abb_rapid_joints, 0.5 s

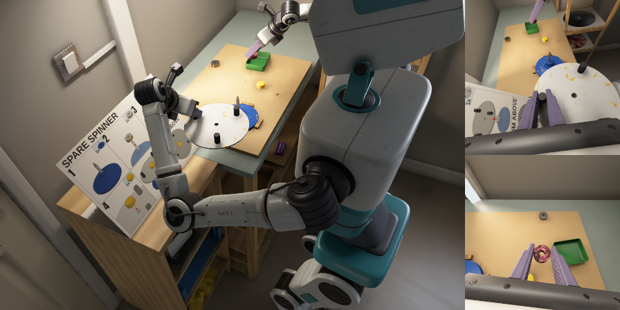R joints 98 72 -96 102 -111 60 40, 592 -409 996, 61 -4 -79, -8 -100 0, 38. L joints 62 21 -32 90 -100 99 -30, 525 37 1050, 8 -63 -77, -99 -13 0, 17. Torso joints 355. Base. Camera -69 655 1783, 40 -54 -74, -83 -55 -5
T_ROB_R: MoveAbsJ [98.5,72.1,-96.5,102.2,-110.5,60.2,40.4], vmax, fine, tool0;
T_ROB_R: g_MoveTo 38.2;
T_ROB_L: MoveAbsJ [62.4,20.7,-31.9,89.7,-100.4,98.7,-30.2], vmax, fine, tool0;
T_ROB_L: g_MoveTo 17.4;
Set_torso [355.1];
Set_base [0.0,0.0,0.0];

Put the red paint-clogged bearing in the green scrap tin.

T_ROB_R: MoveAbsJ [93.8,69.8,-100.1,84.6,-109.9,50.7,36.7], vmax, fine, tool0;
T_ROB_R: g_MoveTo 24.4;
T_ROB_L: MoveAbsJ [62.5,20.7,-31.7,89.3,-99.9,99.0,-30.0], vmax, fine, tool0;
T_ROB_L: g_MoveTo 7.1;
